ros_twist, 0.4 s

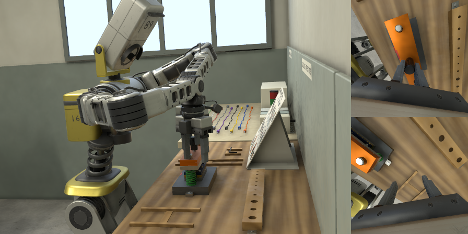R 340 -190 156, 0 0 -100, 80 -60 0, 65. L 297 25 155, 0 -1 -100, 86 -51 0, 24. Base. Camera 564 -1435 485, -21 96 -16, 98 21 -7

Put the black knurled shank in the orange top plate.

right_twist: {linear: {x: 0.000, y: 0.000, z: 0.000}, angular: {x: 0.00, y: 0.00, z: 0.00}}
right_gripper: {position: 0.065}
left_twist: {linear: {x: 0.000, y: -0.001, z: -0.006}, angular: {x: 0.00, y: 0.00, z: 0.00}}
left_gripper: {position: 0.001}
cmd_vel: {linear: {x: 0.000, y: 0.000}, angular: {z: 0.000}}
